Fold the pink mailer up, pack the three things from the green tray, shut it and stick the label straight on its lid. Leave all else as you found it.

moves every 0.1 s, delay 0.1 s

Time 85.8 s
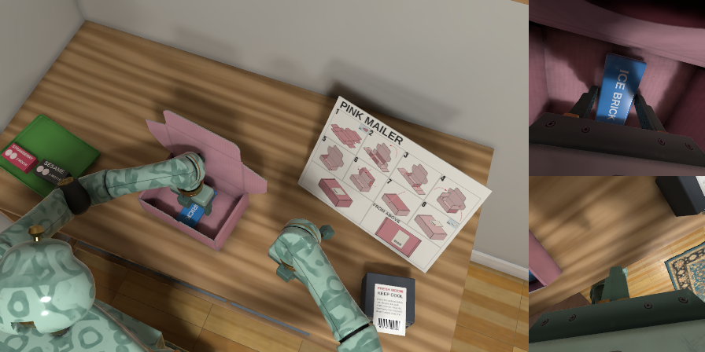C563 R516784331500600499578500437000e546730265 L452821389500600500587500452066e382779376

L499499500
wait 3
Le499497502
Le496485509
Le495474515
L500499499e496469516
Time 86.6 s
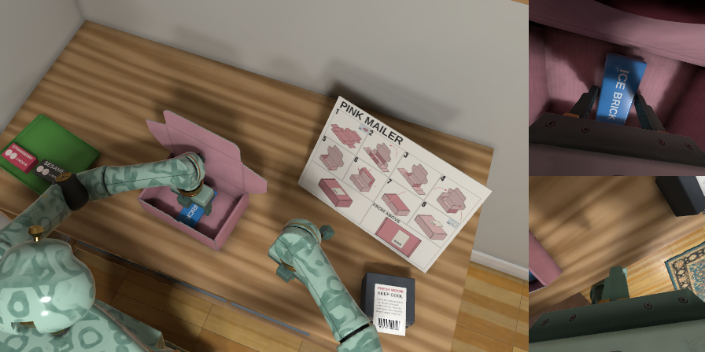C563 R516784331500600499578500437000e546730265 L452821389499600500587501451066e382776378

Le497467514
Le499467511
L499499500e501466509
Le503466507
Le505466504
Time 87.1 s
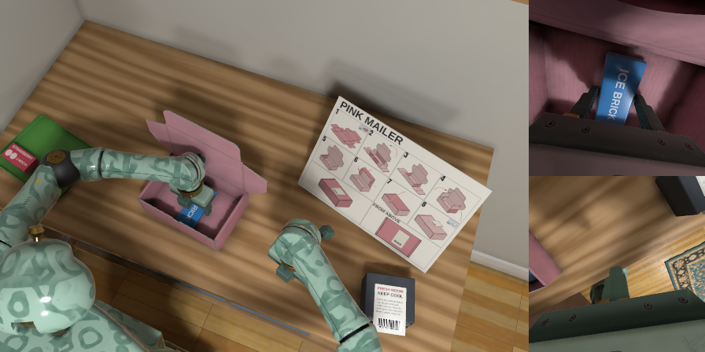C563 R516784331500600499578500437000e546730265 L452821389500600501587501451066e381758385

Le506468501
hold
Le502492500
hold
hold
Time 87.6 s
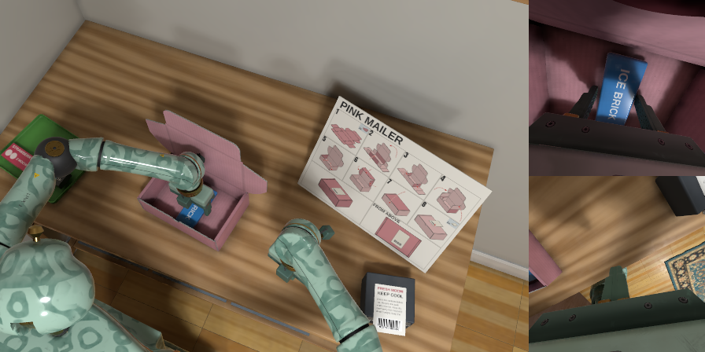C563 R516784331500600499578500437000e546730265 L452821389500600500587500451066e383746386

L499500499
L499497499
L499489500
L500477500
L499460500
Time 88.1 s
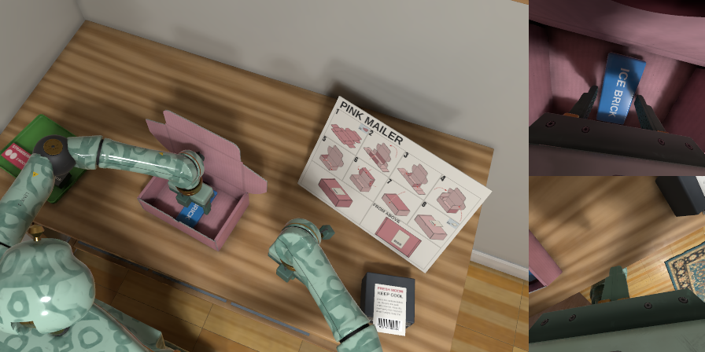C563 R516784331500600499578500437000e546730265 L452818389500600500587500451066e382744386

L494450501500498500500
L482455504500494500500
L468466509499489501500
L452480514499484501500
L442490516500481501500
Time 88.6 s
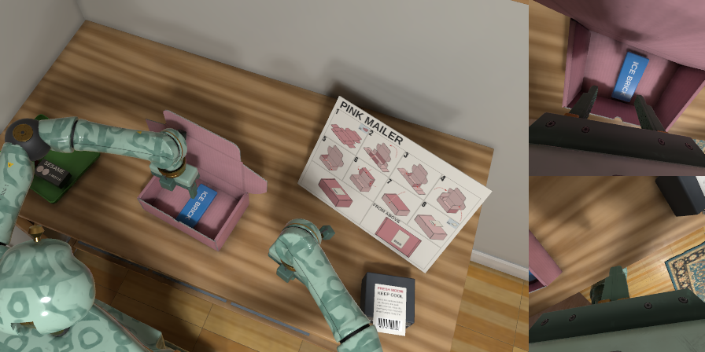C563 R516784331499600499578500437000e546730265 L442797392500600500592500462066e373730388

L438494517500480500500
L437494517499480500500
L437494517499480501500
L436495518499479501500
L437495518500479501500
